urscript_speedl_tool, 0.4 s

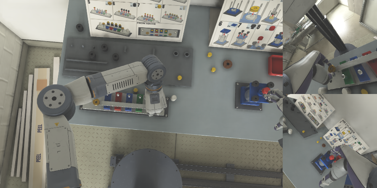R 468 845 73, 0 100 0, -22 0 98, 96, tips 15 -12 123, 21 106 124, 4 106 125, -13 107 122, -28 104 102. L 49 980 104, 1 100 0, -13 0 99, 11, tips 15 -29 124, 15 -65 125, 7 -45 62, -10 -42 56, -22 -42 51. Camera 1078, 1 99 16, 100 -1 0

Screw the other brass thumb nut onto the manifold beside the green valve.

speedl(in_tool([0.000, 0.000, 0.000, 0.00, 0.00, 0.00]), a=5) # right
rq_move(0) # right
set_thumb([0.000, 0.000, 0.000]) # right
set_index([0.000, 0.000, 0.000]) # right
set_middle([0.000, 0.000, 0.000]) # right
set_ring([0.000, 0.000, 0.000]) # right
set_little([0.000, 0.000, 0.000]) # right
speedl(in_tool([0.000, 0.000, 0.000, 0.00, 0.00, 0.00]), a=5) # left
rq_move(210) # left
set_thumb([-0.002, 0.036, 0.008]) # left
set_index([-0.004, -0.037, 0.008]) # left
set_middle([0.000, 0.000, 0.000]) # left
set_ring([0.000, 0.000, 0.000]) # left
set_little([0.000, 0.000, 0.000]) # left
